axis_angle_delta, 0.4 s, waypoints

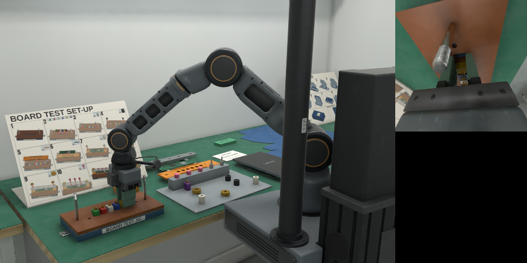R 341 425 846, 0 0 -100, -99 -17 0, 21. Base. Camera -693 756 1322, 85 -47 -25, -48 -88 -1

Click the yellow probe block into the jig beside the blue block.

position: 0.0 0.0 -0.8; rotation: 0.05 -0.01 -1.00 0.5; gripper: 1.0
base: 0.0 0.0 0.0
